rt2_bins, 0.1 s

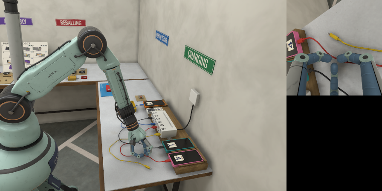R 496 -62 24, 35 -40 -84, -55 64 -54, 14, tips 0 -16 132, 13 8 132, -13 7 132. Base. Camera 298 -700 708, 22 86 -46, 97 -23 5

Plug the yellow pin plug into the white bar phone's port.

0 124 123 129 126 128 130 228 128 128 128 128 128 128 128 128 128 128 128 128
